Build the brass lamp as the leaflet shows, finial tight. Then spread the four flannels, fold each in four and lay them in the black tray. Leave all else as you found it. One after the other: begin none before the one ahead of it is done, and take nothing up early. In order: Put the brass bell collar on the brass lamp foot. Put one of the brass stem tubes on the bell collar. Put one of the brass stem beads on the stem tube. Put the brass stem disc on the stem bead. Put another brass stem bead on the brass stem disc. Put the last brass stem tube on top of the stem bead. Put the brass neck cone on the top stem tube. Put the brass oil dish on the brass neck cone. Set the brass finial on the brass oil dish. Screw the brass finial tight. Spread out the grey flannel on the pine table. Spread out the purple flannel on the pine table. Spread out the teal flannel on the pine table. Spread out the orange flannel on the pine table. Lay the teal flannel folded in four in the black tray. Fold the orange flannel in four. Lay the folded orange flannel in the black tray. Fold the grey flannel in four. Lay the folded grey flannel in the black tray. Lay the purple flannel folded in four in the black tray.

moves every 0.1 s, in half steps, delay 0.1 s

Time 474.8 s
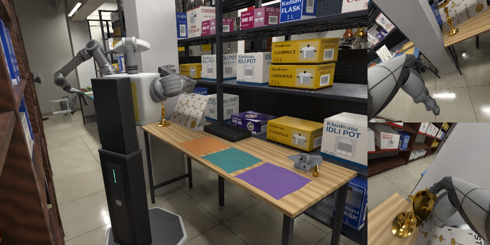C516 R446580749494600499434497575089t510500634i526606636m508604636r489546560e503552654 L296583684500600500445500416104t509510633i525388635m507387635r489387631e340482689

R502506495t499529500
R502508495t499529500
R500508496t499529500
R500508496t499529500
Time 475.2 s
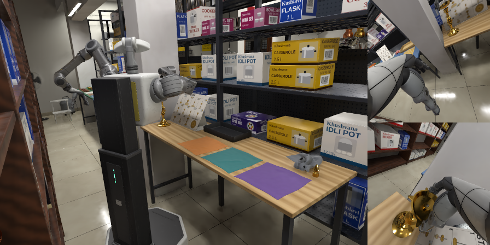C516 R446582748494600499434497575089t510500634i526606636m508604636r489546560e504554654 L296583684500600500445500416104t509510633i525388635m507387635r489387631e340482689

R500508496t499529500
R500506496t499529500
R500502496t499529500
Rt499529500
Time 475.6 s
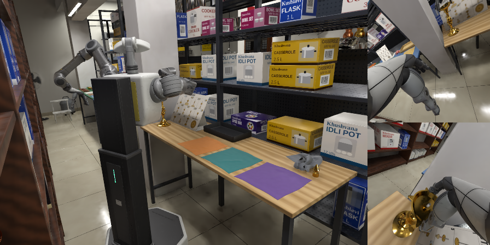C516 R446584748494600499434497575089t510500634i526606636m508604636r489546560e504555654 L296583684500600500445500416104t509510633i525388635m507387635r489387631e339482689

Rt499529500
Rt499529500
Rt499529500
Rt499529500
Rt499529500
R500498496t499514501i499493501m500493500
Rt500499500i500499500m500499500
Ri500501500m500501500
R500496496
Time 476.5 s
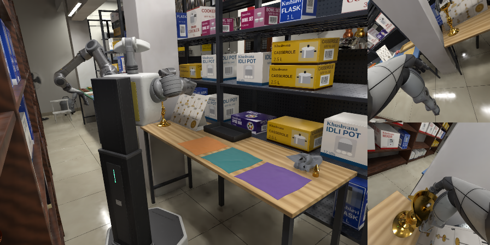C516 R446585749494600499434497575092t510498634i526607636m508605636r489546560e504555654 L296583684500600500445500416104t509510633i525388635m507387635r489387631e339482689

Rt500501500i500501500m500501500
Rt500500501m500501500
Rt499496500i500502500m500505500r500500501
Rt499492499i500503500m500508500r500498505
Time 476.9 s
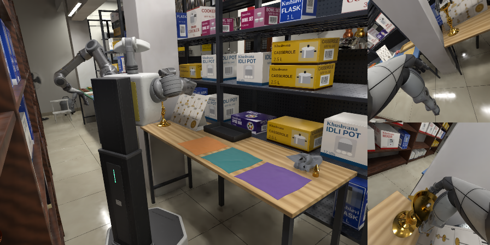C516 R446585748494600499434497575097t510495634i526609636m508608636r489546560e504555654 L296583684500600500445500416104t509510633i525388635m507387635r489387631e340482689

Ri500503499r500499506
Rt500497499m499502499r500499506
Rr500499506
Ri500503499
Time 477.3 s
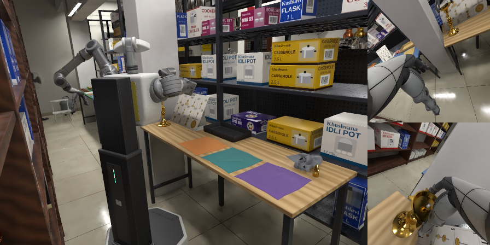C516 R446585749494600499434497575104t509490633i526609636m507613635r489544568e504555654 L296583684500600500445500416104t509510633i525388635m507387635r489387631e340482689

Ri500504499r500499503
Ri500505498
Ri500503499r500500501
hold
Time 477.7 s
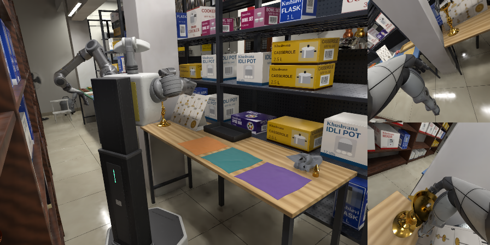C516 R446585748494600499434497575104t509490633i526613634m507613635r489543571e504555654 L296583684500600500445500416104t509510633i525388635m507387635r489387631e340482689

Ri500499500
R500490496
R500482496
R500472496
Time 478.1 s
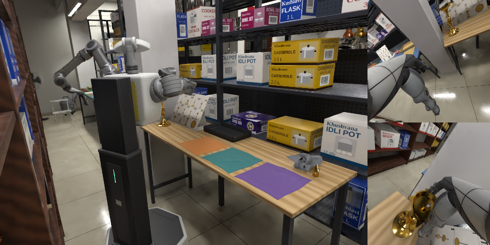C516 R446583748494600499434497575104t509490633i525612634m507613635r489544571e504554654 L296583684500600500445500416104t509510633i525388635m507387635r489387631e340482689

R500466496
R500464496
R501466497
R501472497
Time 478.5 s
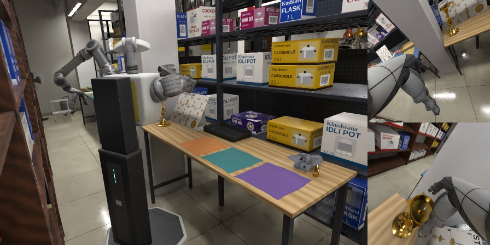C516 R446576748494600499434497575104t509490633i525612634m507613635r489544571e503550654 L296583684500600500445500416104t509510633i525388635m507387635r489387631e340482689

R500478496
hold
hold
R502498495
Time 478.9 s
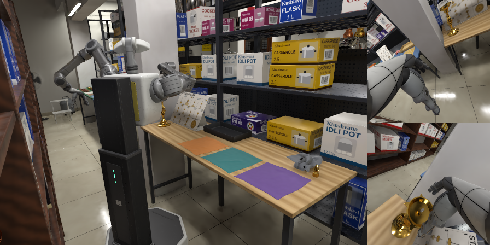C516 R446573748494600499434497575104t509490633i525612634m507613635r489544571e503549655 L296583684500600500445500416104t509510633i525388635m507387635r489387631e340482689

hold
R504498494t501505501i500495501m500497500
R517496483500502500500t501508501i500491501m500494500
R537494468499506498500t502511501i500489501m500491501
R560492450501510497500t502511500i500489500m500489500e570520477
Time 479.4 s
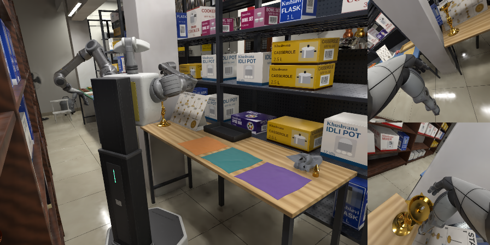C516 R450573745495600499436497576091t510498634i525603636m507607635r489544571e509551653 L296583684500600500445500416104t509510633i525388635m507387635r489387631e340482689

R576490438501512497500t502510500i500490500m500489500e587520465
R582490431499512498500t502510500i500489500m500489500
R583488433499512498500t502510500i500489500m500489500
R581490433497512499500t502510500i500490500m500489500
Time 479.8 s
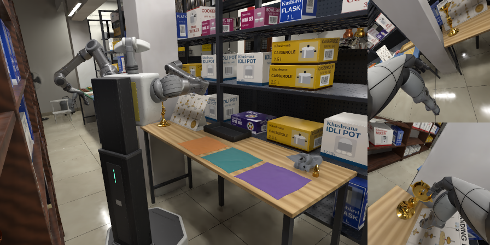C516 R467571732496600501443497582064t512511634i525590636m507593635r489544571e529556643 L297583684500600500445500416104t509510633i525388635m507387635r489387631e339482689

R581490433497512497500t501503500i500496500m500495500
R583490433499512496500t500503500i500497500m500495500
R585490432499514496500t500501500m500499500
R584496430497514497500t500511499i500494499m500495499r500500498
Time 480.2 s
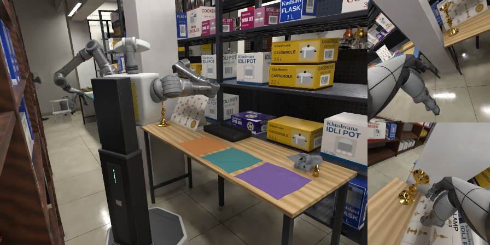C516 R485570718499600501452499587053t513516634i525584635m507585635r489544571e544559631 L296583684500600500445500416104t509510633i525388635m507387635r489387631e339482689

R582498431497514499500t500501500i500499500m500498500r500499500
R580504432499516498500t500505500i500498500m500497500r500499500
R580508432499518498500t499496501i500503501m500501501r500500501
R580514432498518501500t500498500i500502500
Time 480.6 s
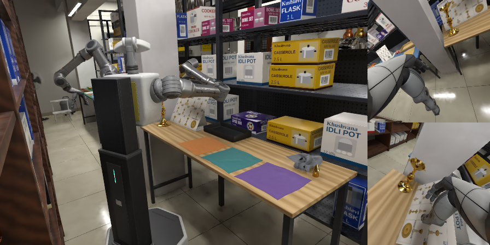C516 R503571703500600501463499593046t514521634i525582635m507583635r489543571e557563615 L296583684500600500445500416104t509510633i525388635m507387635r489387631e339482689

R580516432498518501500
R580518432498520501500
R580518432498520501500
R580518430497518499500
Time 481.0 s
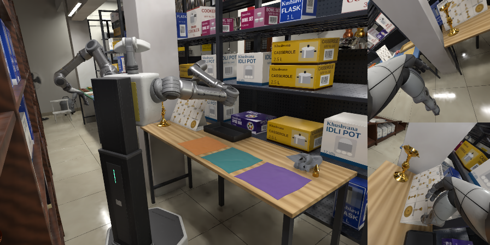C516 R520575688499600501477499597050t513518634i525584635m507584636r489543571e567567596 L296583684500600500445500416104t509510633i525388635m507387635r489387631e339482689

R580516430497518499500
R580516432500520500500
R579518432500520500500
R578518430498518501500
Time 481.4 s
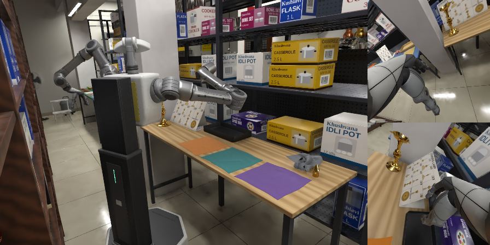C516 R538579674500600501491499600050t513518634i525584635m507584636r489543571e572568575 L296583684500600500445500416104t509510633i525388635m507387635r489387631e339482689

R580518430498518501500
R580518432499520498500
R579518432499520498500
R578518430499518498500
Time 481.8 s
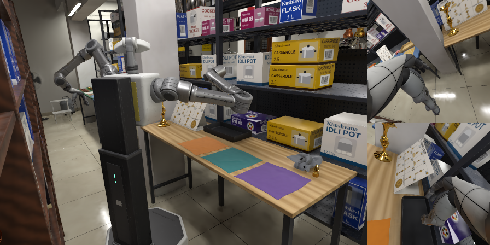C516 R555583659500600501506499600050t513518634i525584635m507584636r489543571e574567553 L296583684500600500445500416104t509510633i525388635m507387635r489387631e339482689

R578518430500518500500
R578518430498520501500
R576518431498520501500
R573518430499520498500
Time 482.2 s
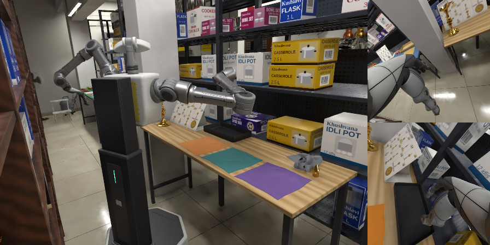C516 R572587644499600500520500598050t513518634i525584635m507584636r489543571e571563534 L296583684500600500445500416104t509510633i525388635m507387635r489387631e339482689

R571520425499520498500e478486423
R565518419500520500500e474486424
R557518415500520500500e471484426
R551520411497520499500e468488429
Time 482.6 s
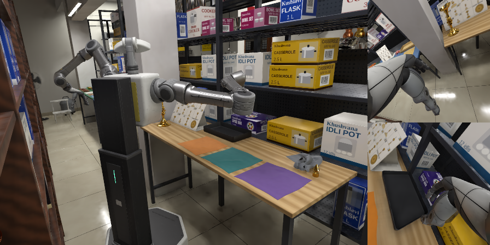C516 R587592627499600501535499594050t513518634i525584635m507584636r489543571e565559517 L297583684500600500445500416104t509510633i525388635m507387635r489387631e339482689

R548520408497520499500e465496432
R548520408499520498500e462508436
R547520406499520498500e461518445
R545520407498520501500e458528448
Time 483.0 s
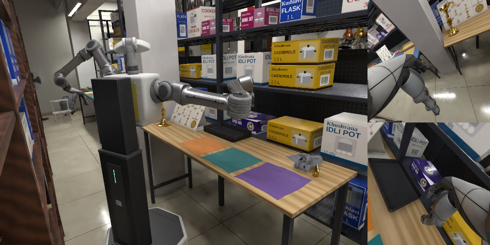C516 R598596607500600501548499587050t513518634i525584635m507584636r489543571e556561502 L296583684500600500445500416104t509510633i525388635m507387635r489387631e340482689

R545520407498520501500e462524457
R545520407497520499500
R545520407497520499500
R545520407498522501500
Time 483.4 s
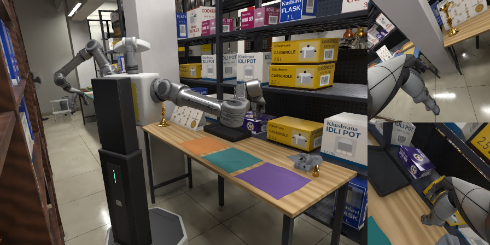C516 R608600586500600501561500579050t513518634i525584635m507584636r489543571e547567492 L297583684500600500445500416104t509510633i525388635m507387635r489387631e339482689

R546522409500520500500
R546522409499520498500
R545520407497520499500
R545520407498520501500
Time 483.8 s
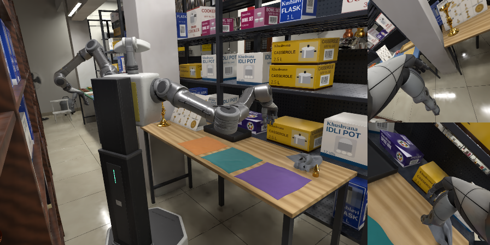C516 R618605566500600501573500569050t513518634i525584635m507584636r489543571e540571486 L297583684500600500445500416104t509510633i525388635m507387635r489387631e340482689

R545522407500520500500
R546522409499520498500
R543524408497520499500
R541524408498518501500
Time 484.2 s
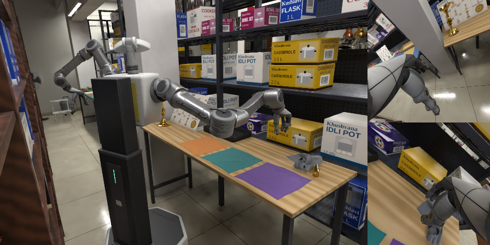C516 R628610546500600500582500557050t513518634i525584635m507584636r489543571e536573483 L297583684500600500445500416104t509510633i525388635m507387635r489387631e340482689

R541526408500516500500
R541528408499514498500
R539530407499512498500
R537530408500512500500
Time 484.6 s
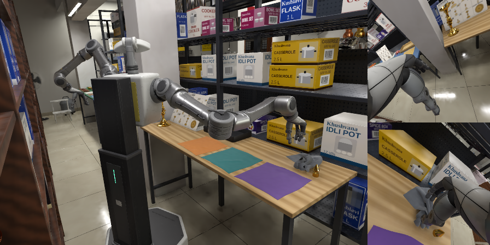C516 R637616525500600501588500548050t513518634i525584635m507584636r489543571e534575483 L297583684500600500445500416104t509510633i525388635m507387635r489387631e340482689

R539530409497512499500
R539530409497512499500
R536530412499512498500
R530524430499510498500
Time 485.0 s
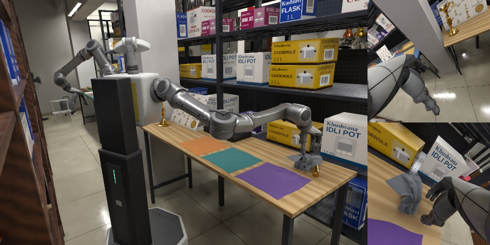C516 R646623505500600501592500540050t513518634i525584635m507584636r489543571e537575485 L297583684500600500445500416104t509510633i525388635m507387635r489387631e340482689

R521516451497508499500
R509506475
R502500493
hold
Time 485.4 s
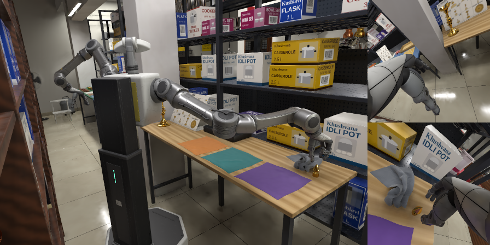C516 R649625498500600500593500537050t513518634i525584635m507584636r489543571e539575487 L297583684500600500445500416104t509510633i525388635m507387635r489387631e340482689

hold
hold
hold
R499500503
R497500503
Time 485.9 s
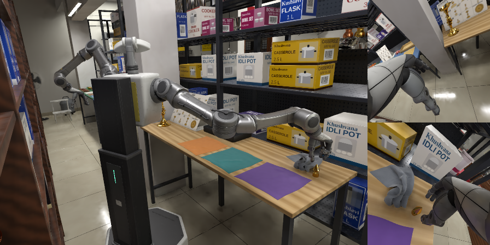C516 R649625498500600500593500537050t513518634i525584635m507584636r489543571e539575487 L297583684500600500445500416104t509510633i525388635m507387635r489387631e340482689

hold
hold
hold
R498506501502500499500t501504500i500497500m500496500
R499514503t501505500i500495500m500495500
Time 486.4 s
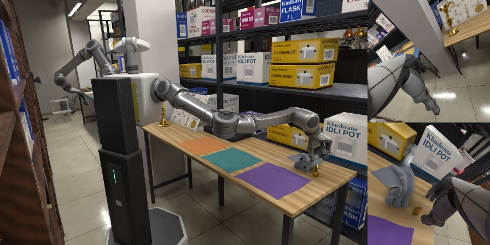C516 R649626499500600500593500537049t513518634i525584635m507584636r489543571e539575487 L297583684500600500445500416104t509510633i525388635m507387635r489387631e340482689

R499524503501500497500
R497530503502500495500t500506499m500497499r500500499
R497534503t500499500m500499500r500500501
R498534501501500497500t500502500i500498500m500498500r500501500
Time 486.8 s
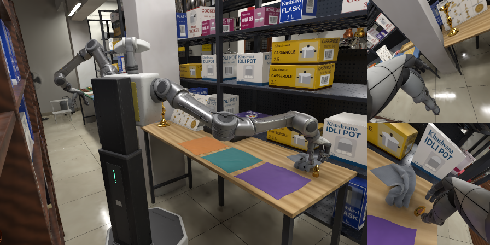C516 R649632500502600501593498537038t514524633i525579635m507578635r489543571e538580488 L297583684500600500445500416104t509510633i525388635m507387635r489387631e340482689

R498534501t500498501i500499500m500501500r500500501
R498536501m500501500
R497536499i500501500m500501500
R497532499
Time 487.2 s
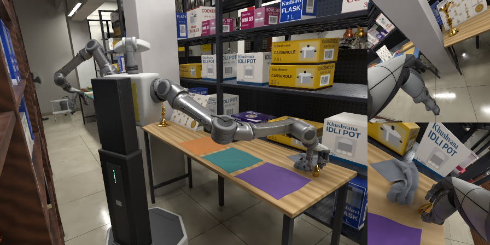C516 R649640500503600502593497537039t514523634i525578635m507579635r489543572e538584491 L297583684500600500445500416104t509510633i525388635m507387635r489387631e340482689

R497526499
R498518501
R500508500
hold
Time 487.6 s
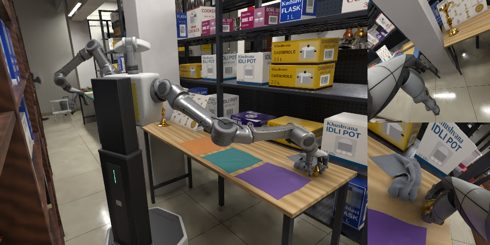C516 R649645500503600502593497537040t514523634i525579635m507579635r489543572e539586492 L297583684500600500445500416104t509510633i525388635m507387635r489387631e340482689

R497498499
hold
hold
hold
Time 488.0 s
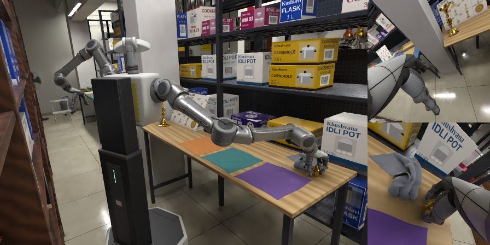C516 R649646500503600502593497537040t514523634i525579635m507579635r489543572e538586492 L297583684500600500445500416104t509510633i525388635m507387635r489387631e340482689

R499498496t501504500i500497500m500497500
R500500494t501506500i500495500m500495500
Rm500495500
Rt501505500i500495500m500495500
Rt501504500i500495500m500495500
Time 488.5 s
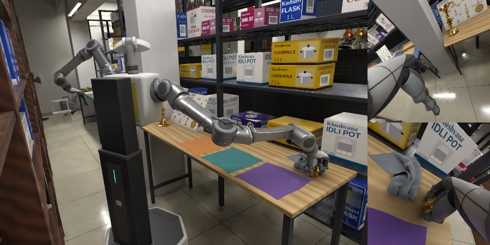C516 R649646499503600502593497537030t515528634i525574635m507574635r489543572e539586492 L297583684500600500445500416104t509510633i525388635m507387635r489387631e340482689

Rt501504500i500495500m500495500
Rt501504500i500495500m500499500
Rt501504500i500495500m500501500
Rt500503499i500499499m500498499r500500499
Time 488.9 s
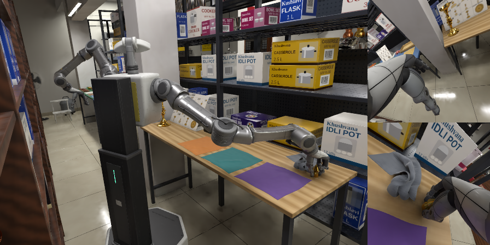C516 R649646499503600502593497537022t515532635i526569636m507571636r489543572e539586492 L297583684500600500445500416104t509510633i525388635m507387635r489387631e340482689

Rt501511497i499495498m500493498r500500497
Rt501512496
Rt501514496i499493498m500493498r500500497
Rt501514496i499493498r500500497
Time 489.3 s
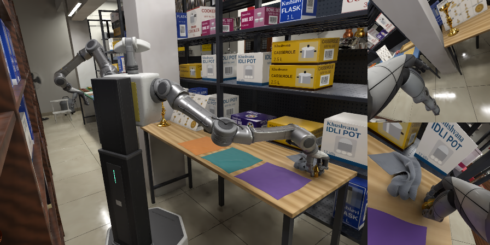C516 R649646499503600502593497537020t516533634i526569635m507569635r489543569e539586492 L297583684500600500445500416104t509510633i525388635m507387635r489387631e340482689

Rt501515496i499492498m500492497r500500497
Rt501515495r500500497
Rt501516495r500501497
Rt501516495r500501497
